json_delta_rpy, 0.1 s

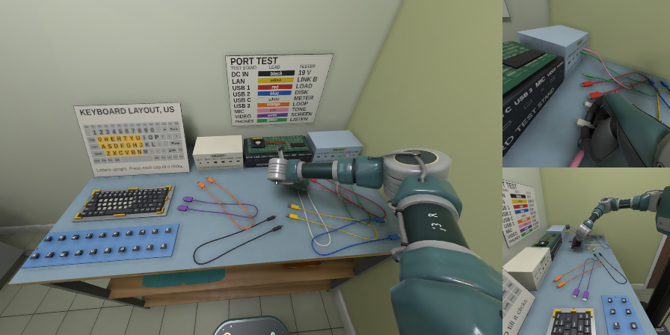R 600 -231 -4, 41 -1 -91, -3 -100 -1, 1, tips 18 35 106, 19 58 108, 7 43 70, -10 40 63, -21 39 57. Base. Head -4 45. Camera 135 -9 569, 70 -5 -71, -7 -100 0

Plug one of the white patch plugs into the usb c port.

{"arm": {"position": {"x": 0.3, "y": -0.1, "z": 3.4}, "grip": 0.00, "middle": {"middle_x": 0.0, "middle_y": 0.1, "middle_z": -0.9}}}
